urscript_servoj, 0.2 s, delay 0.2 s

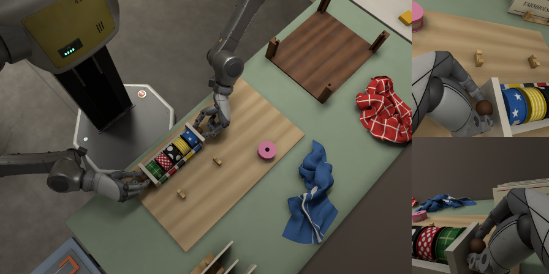R joints -4 46 -38 126 -1 -18 81, 490 -132 58, 24 77 -59, 93 0 37, 12, tips 15 30 134, 17 68 135, 6 47 80, -11 43 71. L joints 61 70 -101 126 17 -19 139, 493 111 55, -27 -76 -59, -91 1 40, 10, tips 15 -32 134, 17 -68 135, 7 -47 79, -11 -44 70. Torso joints 759. Base. Camera 798 -163 1093, -25 24 -94, 69 72 0
servoj([-0.0618, 0.8035, -0.6613, 2.1997, -0.0108, -0.3173, 1.4221]) # right
rq_move(227) # right
set_thumb([0.015, 0.030, 0.134]) # right
set_index([0.017, 0.068, 0.135]) # right
set_middle([0.006, 0.047, 0.080]) # right
set_ring([-0.011, 0.043, 0.071]) # right
servoj([1.0583, 1.2212, -1.7627, 2.1993, 0.3025, -0.3305, 2.4180]) # left
rq_move(230) # left
set_thumb([0.015, -0.032, 0.134]) # left
set_index([0.017, -0.068, 0.135]) # left
set_middle([0.007, -0.047, 0.079]) # left
set_ring([-0.011, -0.044, 0.070]) # left
set_torso([0.759])
set_base([0.000, 0.000, 0.0000])

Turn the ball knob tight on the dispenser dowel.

servoj([0.1506, 0.9956, -0.8094, 2.2736, 0.2656, -0.5301, 1.6238]) # right
rq_move(255) # right
set_thumb([0.017, 0.053, 0.127]) # right
set_index([0.020, 0.046, 0.127]) # right
set_middle([0.007, 0.047, 0.074]) # right
set_ring([-0.011, 0.044, 0.066]) # right
servoj([0.6704, 1.1994, -1.4347, 2.1856, -0.1994, -0.4134, 2.4706]) # left
rq_move(255) # left
set_thumb([0.017, -0.053, 0.127]) # left
set_index([0.020, -0.046, 0.127]) # left
set_middle([0.007, -0.047, 0.074]) # left
set_ring([-0.011, -0.044, 0.066]) # left
set_torso([0.760])
set_base([0.000, 0.000, 0.0002])
